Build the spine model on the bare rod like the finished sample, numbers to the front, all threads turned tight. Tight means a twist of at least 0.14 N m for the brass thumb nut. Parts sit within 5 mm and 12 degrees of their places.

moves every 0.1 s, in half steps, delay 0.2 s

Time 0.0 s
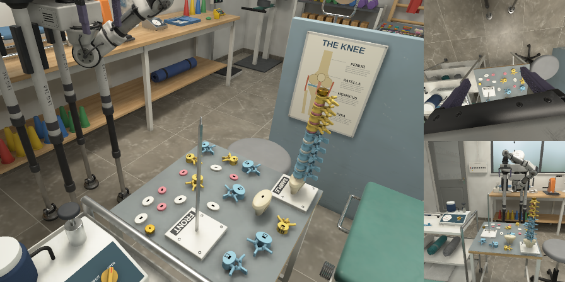C534 R423557468500600501547500588110e453542541

hold
R500496500
R500484500e500484500
R500468500e500466500
R500454500e500456500
R500446500e497454497
R500450500e497456497
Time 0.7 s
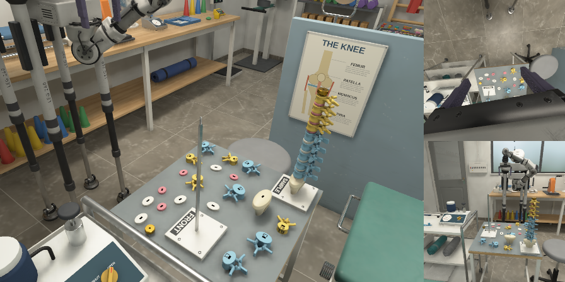C534 R423551468500600501547499588110e453536541

R500460500e500460500
R500464500e502460501
R500460500e500458500
R500460500e500458500
R500460500e500458500
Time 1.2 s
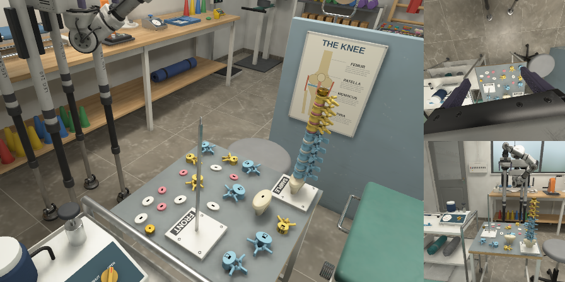C534 R423539468500600501547499588110e453525541

R500466500e504460501
R500478500e503472503
hold
hold
hold
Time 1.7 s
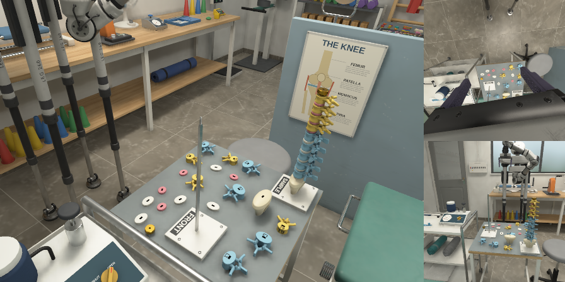C534 R423532468500600501547500588110e453516541

hold
hold
B502504498
B506512493
B511520488
B516528484
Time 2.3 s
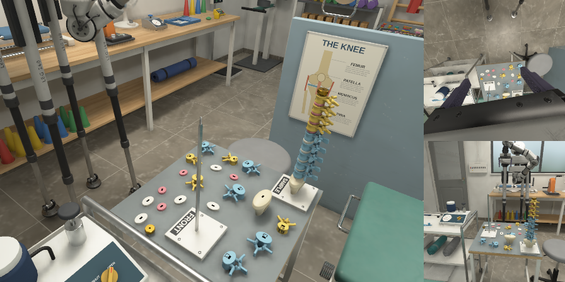C534 R424532468500600501547499588110e455517542

B519533482
B520536480
B520536480
B519534480
B516530483
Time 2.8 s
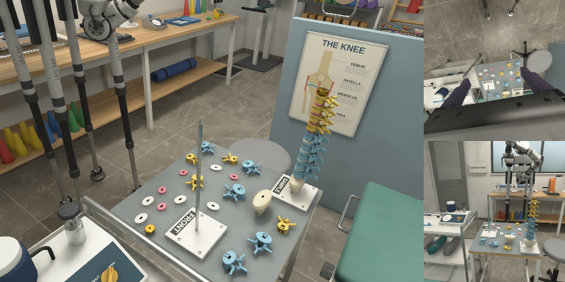C534 R434532473500600501553500585110e470517544

B513524486
B508516491
B504507496
hold
hold
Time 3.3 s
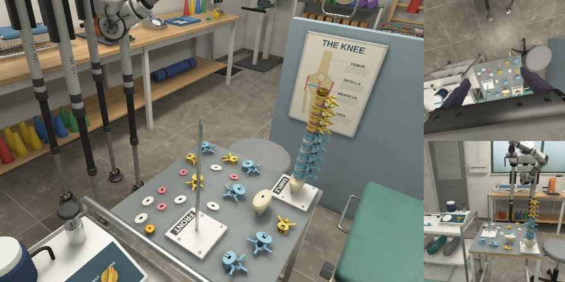C534 R441532475500600501557500582110e479517545

hold
hold
hold
hold
R516518491500484500500
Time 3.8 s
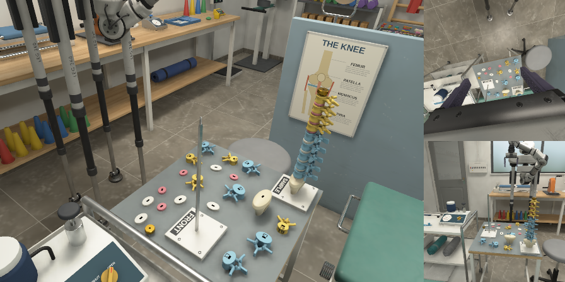C534 R440532475500600501557500582110e479517544

R534538480500466500500
R553556469499450502500e517524506
R562566462497440501500e524534498
R566574457498434499500e519528500
R567576458500432500500e513520500
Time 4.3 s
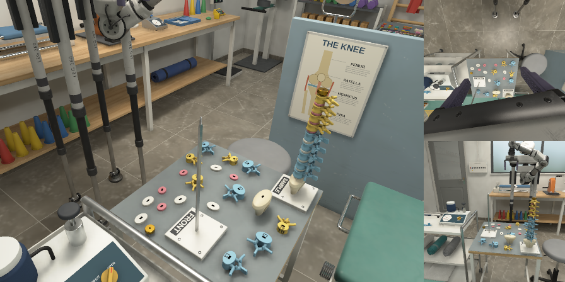C534 R450543469499600500526500596110e482521546

R569576458500432500500e520536490
R571576459500432500500e522538486
R570578456498432499500
R569576458499432497500
R569576458499432497500
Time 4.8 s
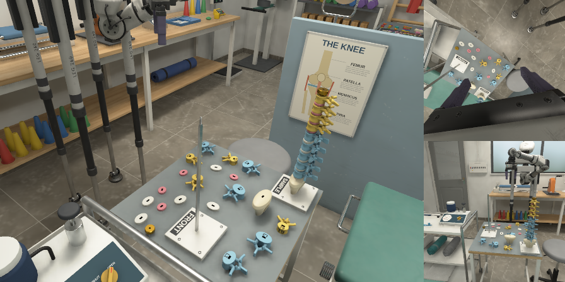C534 R468564457499600500464500593110e486529543

R569576458498432499500e518546472
R567576458498432499500e521556469
R569578458500432500500e513542468
R567576458500432500500
R567574458498432499500
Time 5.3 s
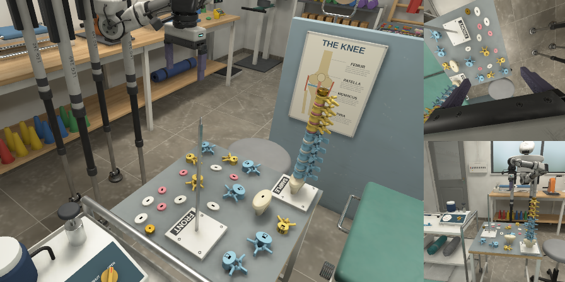C534 R486584446500600500416500554110e490539536

R567574458494432500500
R567574458487434500500
R562568460481440500500
R557562463475444498500
R554556466474448495500
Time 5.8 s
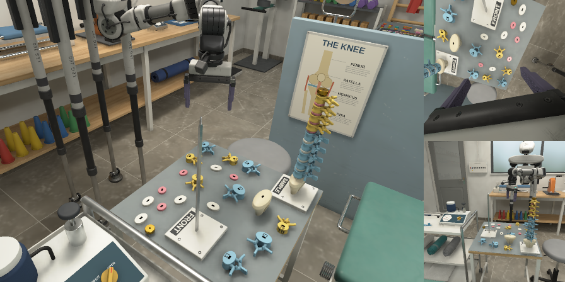C534 R504604435500600493400500495110e492548529

R552554467475450492500
R550552466476452490500
R547548468478454490500
R546544471480458489500
R543544474481460487500
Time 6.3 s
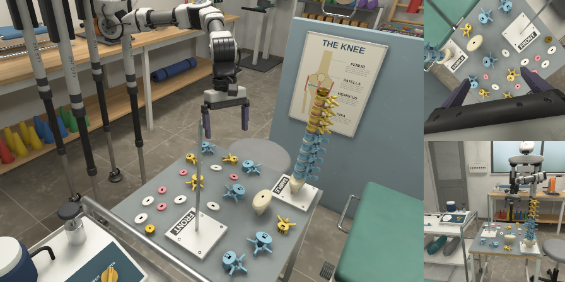C534 R517619426514596475413500451110e494556530

R540542476484462486500
R540540476486464487500
R543544474486468485500
R548552472485474482500
R557562464483486477500
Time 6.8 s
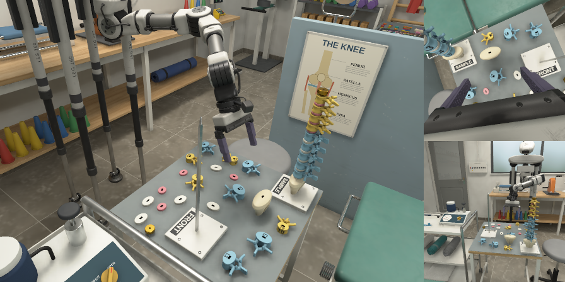C534 R528631419534589470435500424110e493561524

R564570461481496475500
R562570462483500475500
R554564466484500480500
R541550474490500486500
R527536484
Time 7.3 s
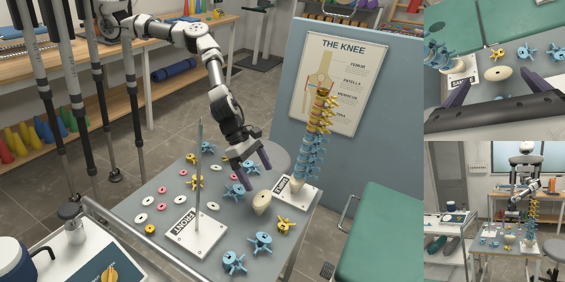C534 R544649409553575460440500420110e490575516

R511518491
hold
R500500500
hold
R500504500
R496522494
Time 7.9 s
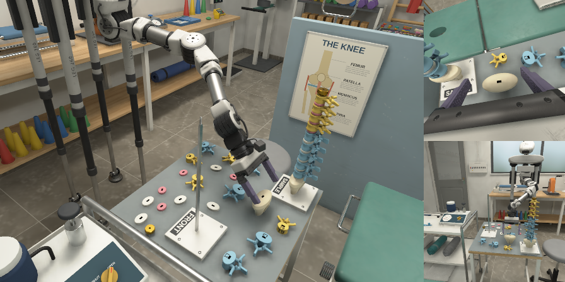C534 R547654407555573459440500420110e488580512

R491542490
R492546493
R497534497
R498518499
hold
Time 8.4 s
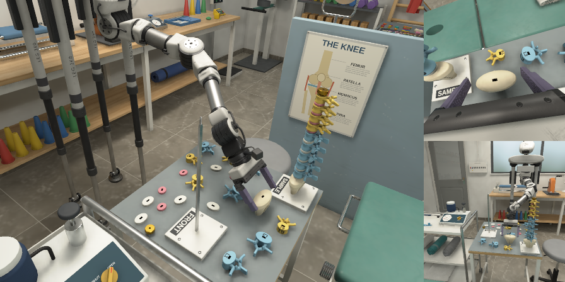C534 R546662406555573459440500420110e486585509

hold
R502500501500500500477
hold
hold
hold
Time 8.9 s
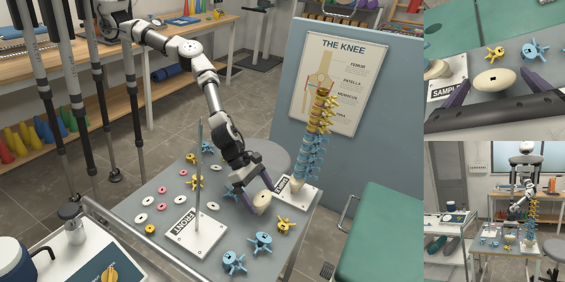C534 R546663406555573459440500420110e486586509

hold
hold
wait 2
R497476501500500500490
R496448501
R487418502
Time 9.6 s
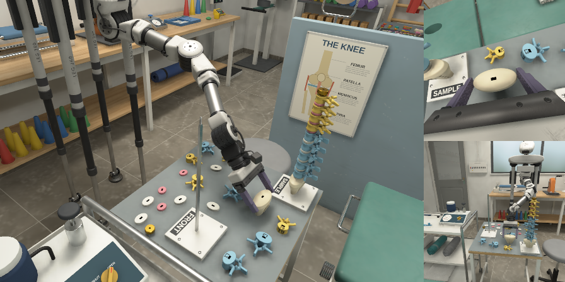C534 R546663406555573459440500420093e486585510

R474404502499498502500
R467396503e517428525
R463396504e511426523
R459396503e507430523
R457398502500498500500e502434520
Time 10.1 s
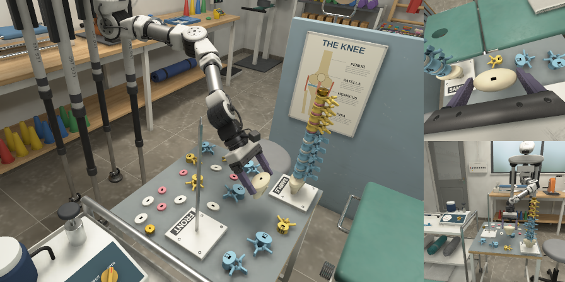C534 R540640407555573460441500419093e490568516

R457398502e497432514
R454398503
R453398503
R451398500500498500500
R449400500
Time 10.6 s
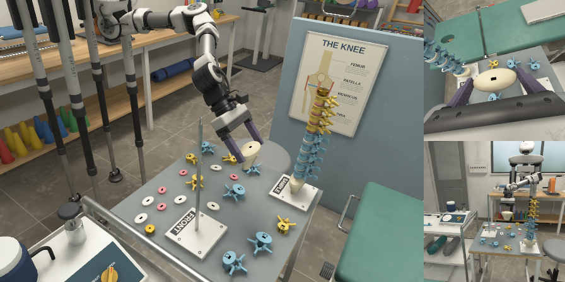C534 R529613408555573460441500419093e490551521

R449400500
R448402499e490468503
R446404496500498500500e494490498
R444406496e495498490
R441410492e493498485
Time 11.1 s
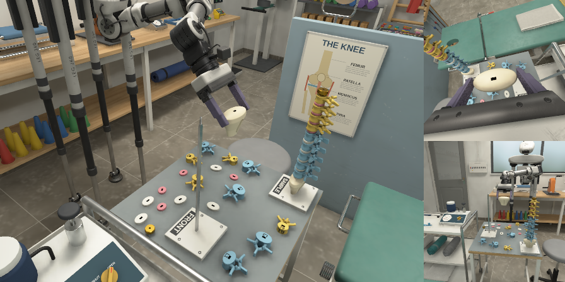C534 R516590408556573461442500419093e487541522

R440420490e487490476
R443438487e484492471
R452460486499498502500e489504471
R463482485e491508476
R480494489
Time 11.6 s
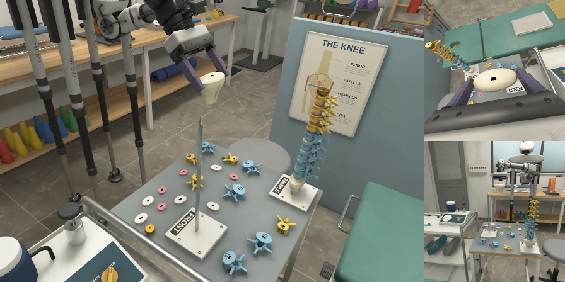C534 R500567406556573461443500418093e484540516

hold
hold
R499500502
R499500497
R500500477
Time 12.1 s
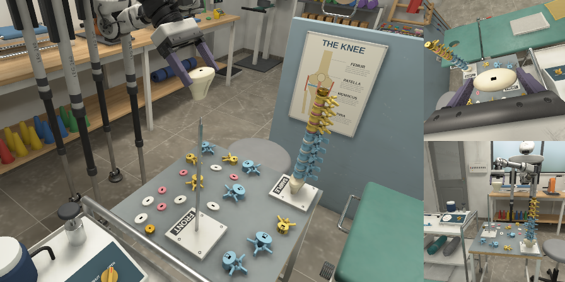C534 R496565404556574462444500417093e483540514

R504498453
R505498436
R503498431
R502498437499502497500
R502498450
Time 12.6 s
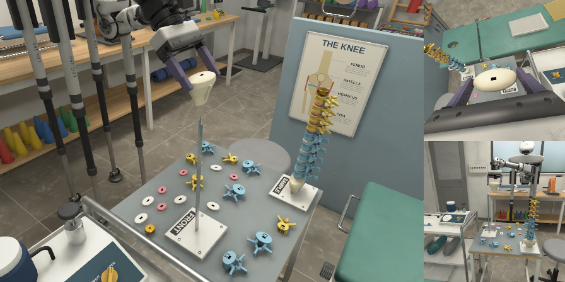C534 R497566393556574462444500417093e477542502

R503498467
R500500481
R501506492
R499512497
R500514500
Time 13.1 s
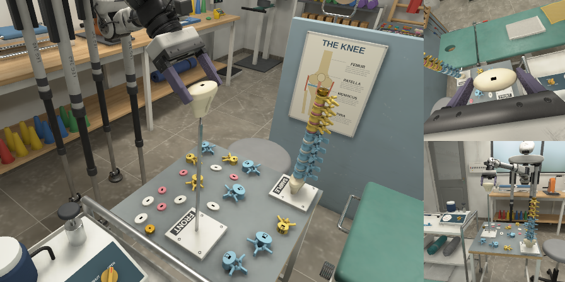C534 R497566383556573461443500418093e471543495

R500512500
R500508500
hold
hold
hold
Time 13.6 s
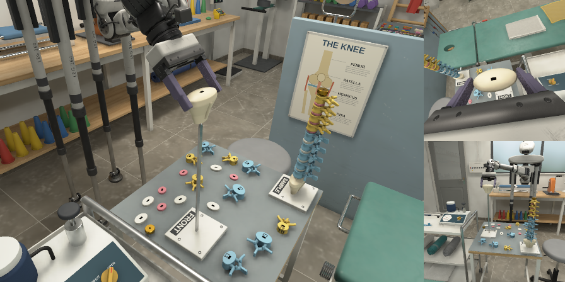C534 R497569383556573461443500418093e472545495

hold
R500522500
R500550500
R502580501
R500598500
R500606500
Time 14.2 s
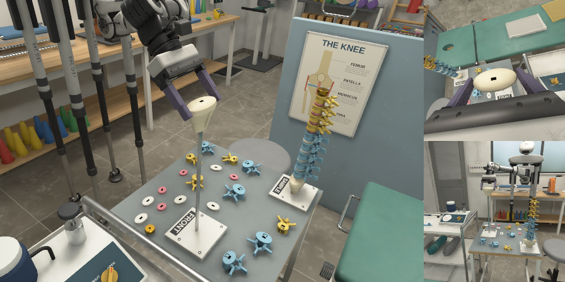C534 R497579383556573461443500418093e474549496

R500608500
R502610501
R502610501
R502610501
R502610501
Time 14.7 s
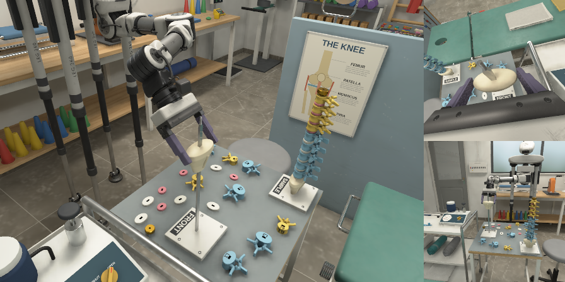C534 R497608383556573461443500418093e478562496

R500610500
R502610501
R502610501
R502608501
R500600500
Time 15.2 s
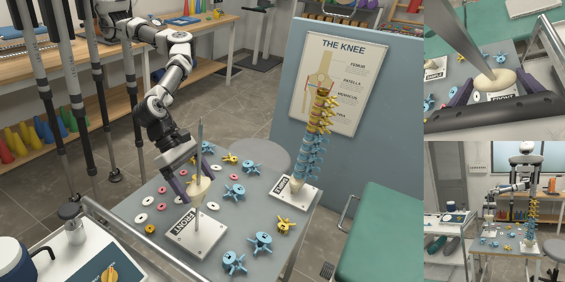C534 R497638383556573461443500418093e477578495

R501586503
R501564503
R501546503501500498514
R502522501
R502504501
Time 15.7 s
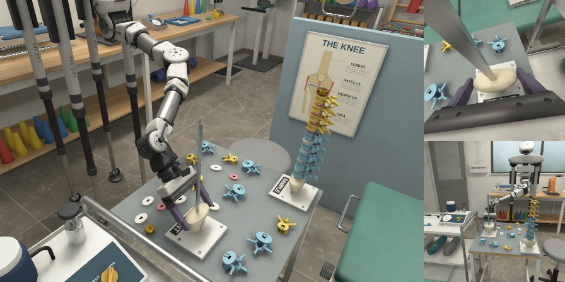C534 R497659383556573461443500418093e473589493

hold
R500500500
hold
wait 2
R480490514
R457478527499500502460
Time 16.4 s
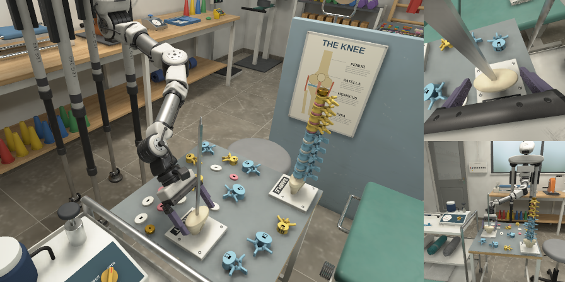C534 R497660383556573461443500418107e473589493

R438468540500504500460
R426462544500508500460
R425454540502520501462
R433446530502532501500e534458541
R450434527502538501500e537448551
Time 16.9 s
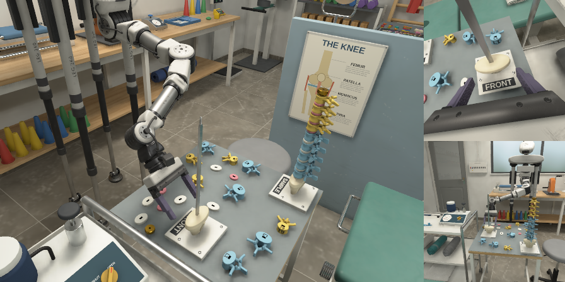C534 R483652392554573458439500421077e481584501

R472426526500540500500e539446560
R508426526500540500500e540444569
R542434525502540501500
R565446520502540501500
R576454518500540500500
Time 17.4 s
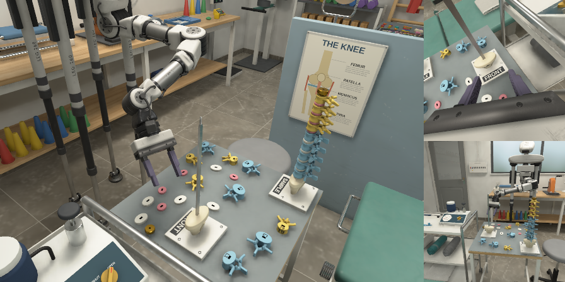C534 R477634400537573442416500446061e491570518

R583466518500540500500
R586476519500538500500
R586488519500538500500
R586502521500540500500
R575528522500540500500
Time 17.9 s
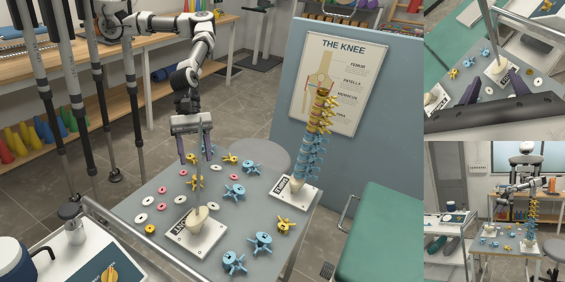C534 R498625404514573433402500480061e496564534

R560554523502540501500
R531576519502540501500
R507586515500540500500
R490592509501540498500
R482592504501540498500
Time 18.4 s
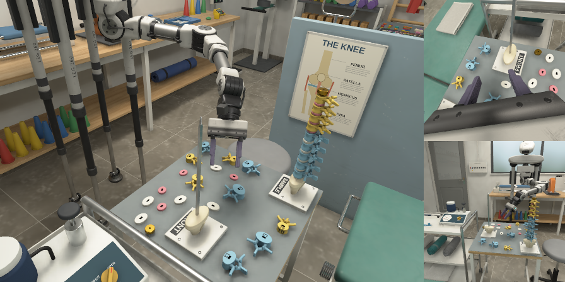C534 R513637410489573433401499516061e495585536

R477588499501538498500
R475582493500536500500
R478566490500524500500
R485548488501512498500
R494524494
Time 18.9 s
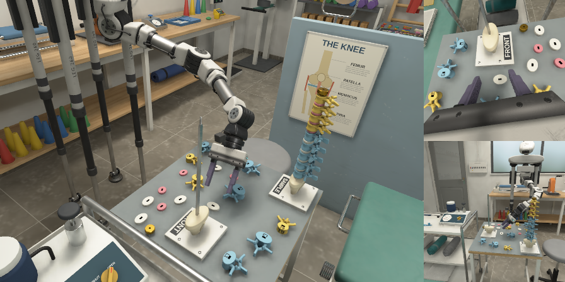C534 R508659409467573440412499548061e488600524

hold
R502500501500500500500
hold
hold
R496522499
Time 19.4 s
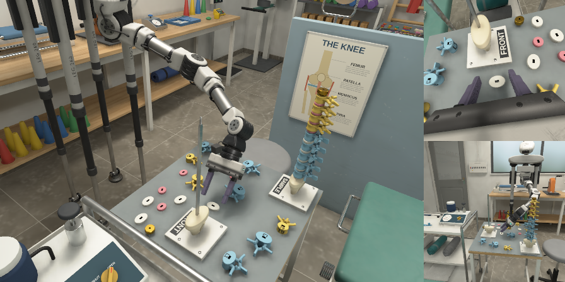C534 R507664408465573441414500551061e487601522

R494542498
R494544498
R499532497
R500516500
hold
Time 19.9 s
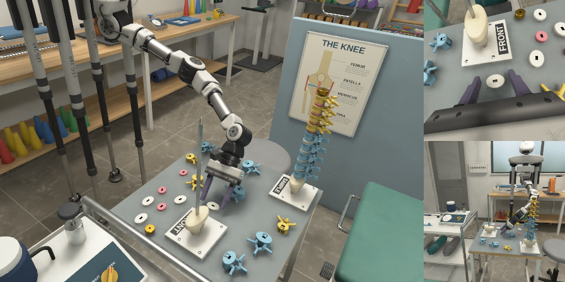C534 R506671408465573441414500551061e485605519

hold
R500500500500500500479
hold
hold
hold
hold
